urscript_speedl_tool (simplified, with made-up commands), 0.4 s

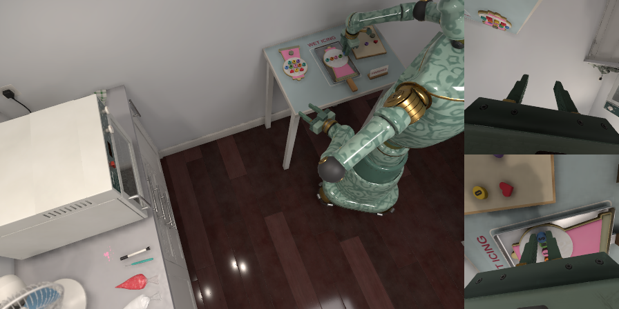R 507 1384 1230, 1 100 0, 29 0 -96, 19. L 239 1257 791, -63 19 76, -77 0 -64, 52. Base. Camera 1428, -7 91 42, 100 8 0

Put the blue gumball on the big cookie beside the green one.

right: speedl(in_tool([0.000, -0.003, 0.008, 0.00, 0.00, 0.02]), a=5)
right: rq_move(218)
left: speedl(in_tool([0.000, 0.000, 0.000, 0.00, 0.00, 0.00]), a=5)
left: rq_move(135)
set_base([0.000, 0.000, 0.000])
